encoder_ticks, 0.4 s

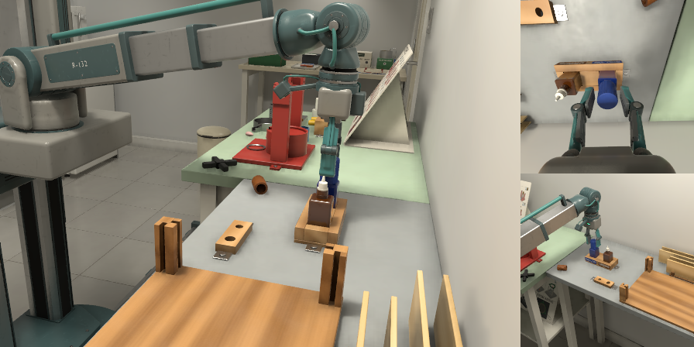R joints 13 101 135 140 0 -101 167, 754 -160 103, 0 0 -100, -1 100 0, 43. Torso joints 554. Camera 833 -936 345, -24 91 -33, 96 27 4
2194,3194,135,140,2046,900,3946,43,554

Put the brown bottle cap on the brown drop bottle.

2193,3203,134,138,2043,904,3937,49,554
